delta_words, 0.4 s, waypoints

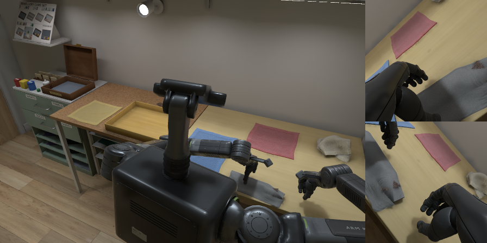R 474 779 686, -4 100 -2, 8 2 100, 18, tips 15 30 124, 21 63 125, 4 63 126, -13 64 122, -27 66 109. L 287 795 802, 2 100 -4, -55 -2 -83, 72, tips 15 -3 124, 21 -90 125, 4 -90 125, -13 -91 122, -28 -92 108. Base. Camera 1602, 0 54 84, 100 1 0

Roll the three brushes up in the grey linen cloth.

R right 21 away 5 tipaway 1 ccw 4t500500500i500500500m500500500r500499500l499500500 L right 25 down 4 away 1 ccw 4 tipright 1 close 1t500500500i500500500m500500500r500500500l500500500 B500500500
